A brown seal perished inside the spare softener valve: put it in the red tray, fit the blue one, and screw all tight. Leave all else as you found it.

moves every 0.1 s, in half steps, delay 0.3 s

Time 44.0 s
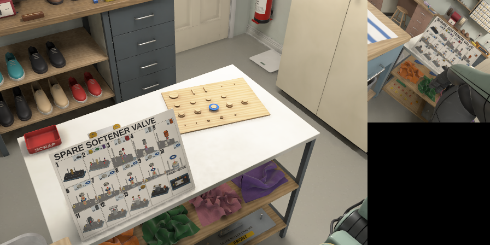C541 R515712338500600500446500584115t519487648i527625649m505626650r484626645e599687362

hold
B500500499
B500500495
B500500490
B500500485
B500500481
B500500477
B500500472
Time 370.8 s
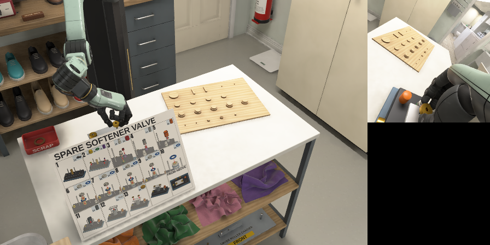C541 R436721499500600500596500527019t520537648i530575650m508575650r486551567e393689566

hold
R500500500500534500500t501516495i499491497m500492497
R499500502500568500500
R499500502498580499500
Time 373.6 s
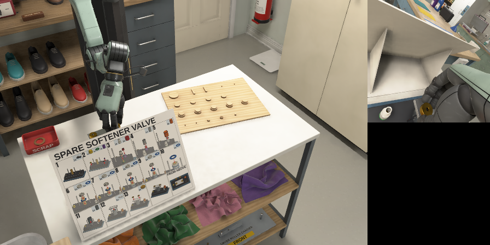C541 R437724499499600500481500402026t520534649i531578650m508578650r486551567e406710595

R498500499501420498500r500500505
R498498499501420498500r500500503
R498500499501418498500
R498500499501418498500r500500501
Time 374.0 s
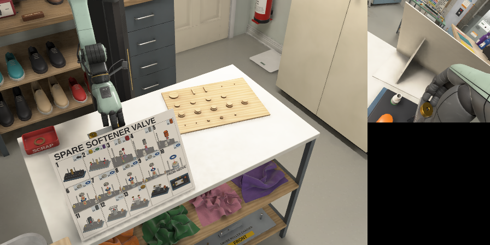C541 R436724500499600500542500409034t520529649i531583650m508583650r486549577e397712594

R498498499501416498500
R498498499501414498500t500502500m500499500
R498498499501420498500t500505500i500496500m500496500
R500498497502432497500t500508500i500493500m500492500
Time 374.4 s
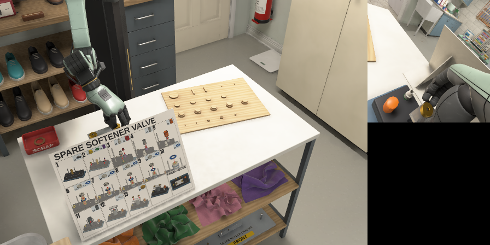C541 R436724499499600500587501451034t520529649i531582650m509582650r486549579e392708586

R500498500501452498500t500506500i500490500m500495500
R500498500501476498500t500505500i500495500m500495500
R500498500500516500500t500502499i500500499m500498499
R499498502500558500500t500509497i499498498m499496498r500500499
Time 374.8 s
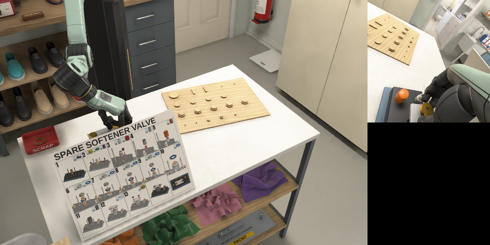C541 R436724499500600500600500505024t520535649i531578650m509577650r486549579e392697573

R500500503500578500500t501515495i498494498m499493497r500500496
R500500503500584500500t502518495i498492498m499491497
R502498501500584500500i499492498r500500496
R502500501500584500500m500492497r500500497
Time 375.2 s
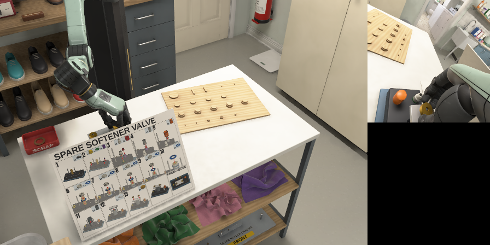C541 R436724499500600500598500482021t519536648i531576649m508576650r486549579e391699575

R502500501499582502500i499492498r500500497
R502500501499582502500t503517495r500501497
R502500501499582502500r500501497
R503500500499582502500
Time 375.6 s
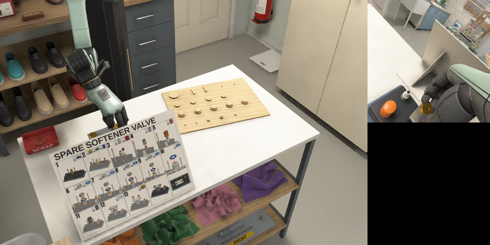C541 R436724499500600501568500427019t519537648i531576649m508575650r486549574e393709588

R503500500499582502500r500501497
R503500500500580503500
R503500500500582503500
R503500500500582503500r500501498
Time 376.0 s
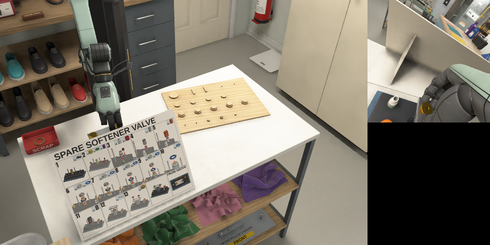C541 R436724499501600500512500401019t519537648i531576650m508575650r486550571e399713595

R501500498500584503500
R501498498500582503500t503514496i498493498m500494498r500501499
R501498498500558503500t501506498i499497499m500498499r500500501
R501498498502526501500t499500500i500501500m500501500r500499501
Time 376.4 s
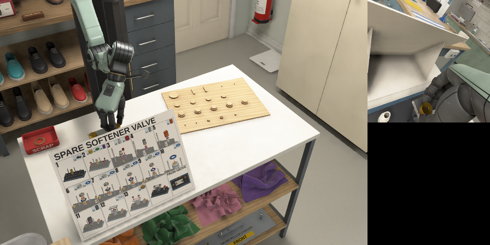C541 R437724500501600500451500413019t519537648i531576650m508575649r486551568e408709594

R500498500500480500500t500499500
R500500500500438500500i500501500m500501500
R499500502500420500500t501500500i500501500
R499500502500416500500t500498500i500503500m500502500
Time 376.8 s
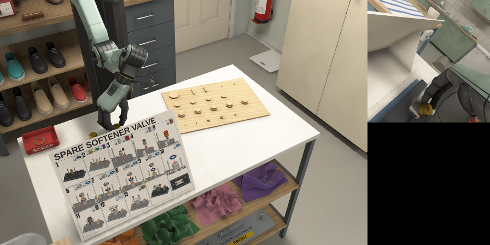C541 R437724499500600500426500433022t518536648i531577650m508576650r486551568e415703589

R498500499500418500500t500494500i500505500m500506500r500499502
R498500499501420498500t500494500i500505500m500507500r500499506
R500500500501420498500i500503500m500505500r500498507
R497500500500420497500t501499500m500501500r500499507
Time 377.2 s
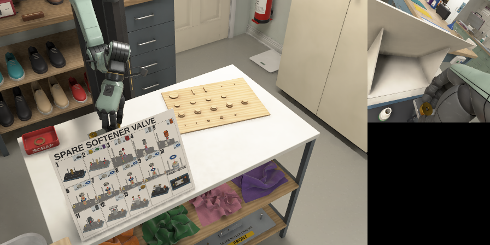C541 R437724499499600500477500403025t519534649i531579650m508578650r486550568e407710595

R497502500500420497500r500499506
R498500499501420498500
R498500499501420498500
R498500499501418498500
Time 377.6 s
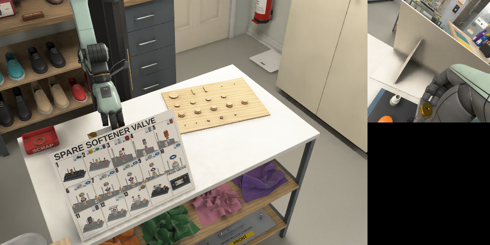C541 R437724500499600500537500407035t519529649i531583650m508583650r486548576e398712595

R498500499501416498500
R498500499502414497500
R498500499502418497500t500503500i500497500m500497500
R498498499503428500500t500506500i500494500m500493500
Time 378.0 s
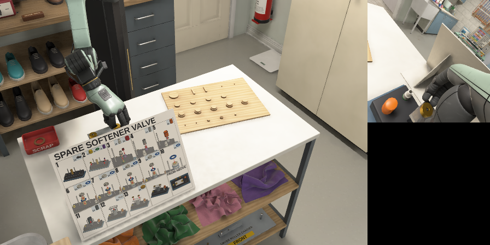C541 R437724499499600499585500447034t520530649i531583650m508583650r486548579e393708587

R500498500502446501500t500509500i500491500m500490500
R502498501501470498500t500504500i500495500m500495500
R502498501501504498500t500504500i500495500
R499500502500546500500t500505498i499498499m500498499
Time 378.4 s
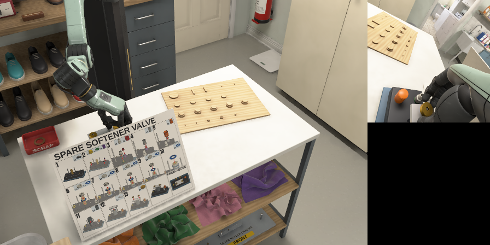C541 R436724499500600500600500503026t520533649i531579650m508578650r486548579e392697574

R499500502500572500500t501512496i499496498m500495497r500501497
R500500503500582500500t502517494i498493497m500492496r500500496
R502500501500586500500
R502498501500584500500i499492498m500492497r500500497
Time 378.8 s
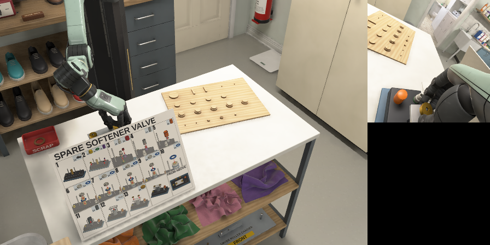C541 R436724499500600500599500487020t519536649i531575650m508575650r486548579e392698574

R502498501499582502500t503515496r500500497
R502498501499582502500r500501497
R502498501499582502500r500501497
R502498501499582502500i498493498r500501497
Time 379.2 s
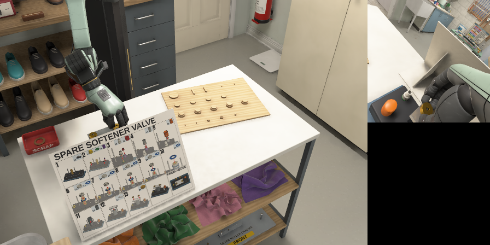C541 R436724499500600501572500430018t519537648i531575649m508575649r486548575e392709587

R502500501499582502500
R503498500499582502500r500501497
R503498500500582503500
R503500500500582503500
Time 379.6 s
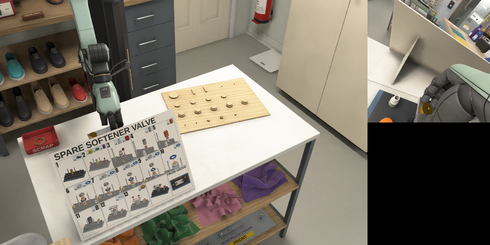C541 R436724499501600500517500401019t519537648i531575650m508575649r486550571e398713595

R501500498500582503500r500502499
R501498498502584501500
R501498498502568501500t501508498i499496499m500496499r500500499
R501498498500538503500t499500500i500500501m500501500r500499501
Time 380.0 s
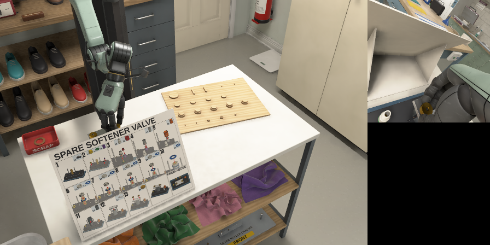C541 R437724499501600500455500411019t520537648i531575650m508575649r486550568e407710594

R500498500500514503500t500499500i500501500
Ri500501500r500499501
Rt501500500i500501500m500501500
Rt501500500i500502500
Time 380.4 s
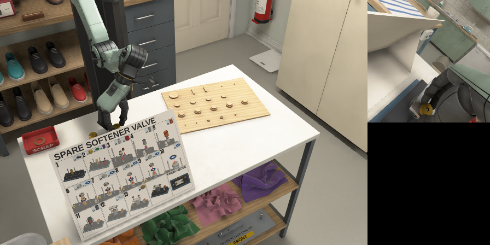C541 R437724499500600500423500436021t518536648i531575650m508576650r486551568e415703589

Rt501496500i500506500m500506500
Rt501494500m500506500r500499505
R500500500500486500500r500499506
R500500500500452500500t500498500r500498508
R499502502501426498500r500499506
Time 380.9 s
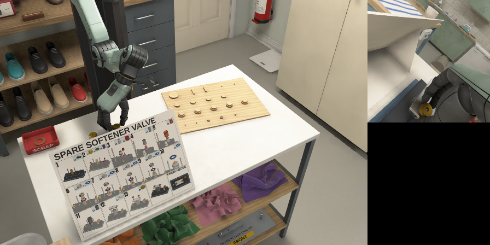C541 R437724499500600500423500436027t519533648i531580650m508579650r486550569e416702588

R498500503501418498500r500500505
R497498500498416499500
R500500500498418499500
R500500500500420497500
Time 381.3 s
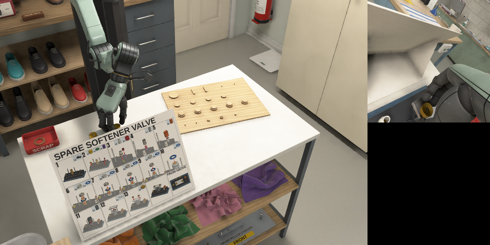C541 R437724499500600501454501411034t520529648i531582650m508583650r486548578e411707592

R497500500500420497500
R497500500500420497500
R498500499501420498500
R498500499501420498500
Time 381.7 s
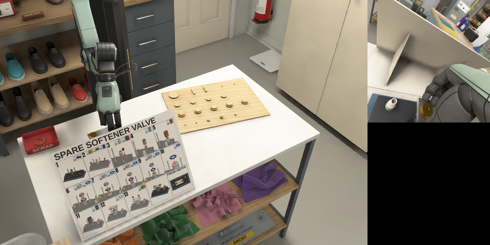C541 R437724499499600500515500401034t520530648i531582650m508583650r486549580e401712595

R498500499501418498500
R498500499500418497500
R498500499501416498500
R498498499501416498500i500498500m500499500
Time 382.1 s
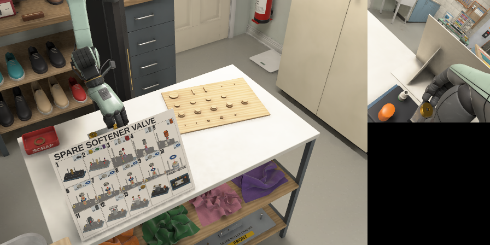C541 R436724499499600500570501428034t520530648i531582650m508583650r486549580e394711590

R500498500501422498500t500504500i500495500m500495500
R498498499501434498500t500508500i500491500m500492500
R500498500501456498500t500510500i500495500
Rt500503500i500494500m500495500
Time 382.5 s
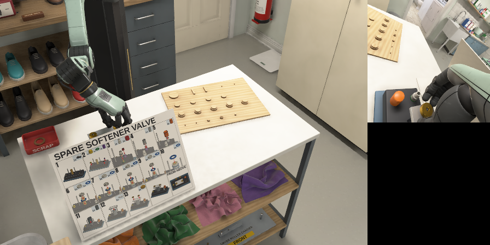C541 R436724499499600499599500484033t520530648i531581650m508582650r486549580e391702578

R499500502502526501500i499497499m500499499
R500500500502562501500t500506498i499494498m500496498r500500498
R499500502500580500500t501512496i499493497m499494497r500500496
R499500502498586499500t502514496i499493498m499493498
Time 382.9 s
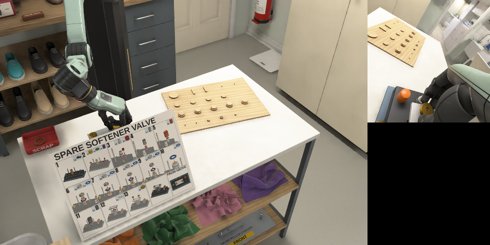C541 R436724499500600500600500508021t520535649i531576651m508576650r486549580e392695571

R499500502498584499500t502516495i498492497m499492497r500500497
R502498501500582500500r500500497
R502498501499582502500i498490497m500492497r500500497
R502498501499582502500r500501497
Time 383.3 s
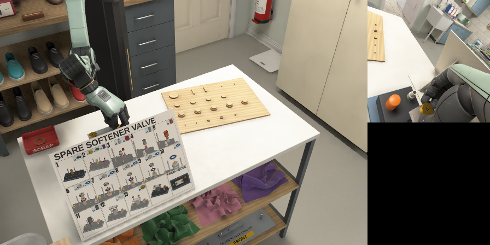C541 R436724499500600500586500449019t519537648i531575650m508575649r486549576e392706583

R502498501499582502500r500501497
R500500500499580502500
R500498500500580503500r500501497
R502498501500582503500
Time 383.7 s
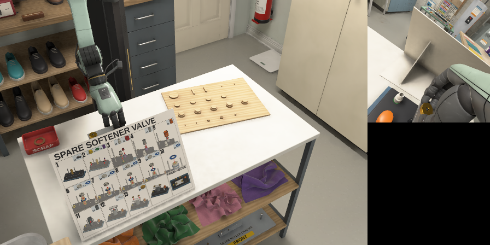C541 R437724499501600500539500408019t519537648i531575650m508575649r486549572e396712593

R503500500500582503500
R500498500500582503500r500501498
R500498500502582501500
R503498500502578501500t501512497i499493498m500495498
